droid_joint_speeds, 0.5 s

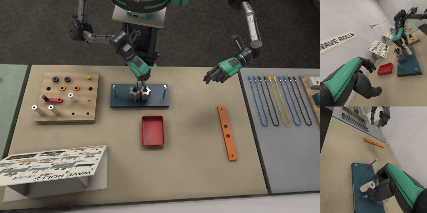R joints 36 14 -47 114 39 -82 -1, 392 85 125, 3 4 -100, 45 89 5, 9, tips 16 28 124, 16 61 126, 7 45 63, -10 42 56, -22 42 51. L joints 128 111 -125 103 140 -58 -73, 402 399 216, 32 -38 -87, -55 67 -50, 53, tips 15 -13 124, 24 -81 126, 7 -80 126, -10 -40 66, -22 -39 60. Torso joints 321. Base. Camera 891 160 924, -41 3 -91, -13 99 9

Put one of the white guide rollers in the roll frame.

[-0.08, 0.04, -0.04, -0.06, -0.05, 0.14, -0.05, 1.00, 0.000, 0.000, 0.000, 0.000, 0.000, 0.000, 0.000, 0.000, 0.000, 0.000, 0.000, 0.000, 0.000, 0.000, 0.000, 0.00, 0.00, 0.00, 0.00, 0.00, 0.00, 0.00, 0.45, 0.000, 0.000, 0.000, 0.000, 0.000, 0.000, 0.000, 0.000, 0.000, 0.000, 0.000, 0.000, 0.000, 0.000, 0.000, 0.000, 0.000, 0.000, 0.000]
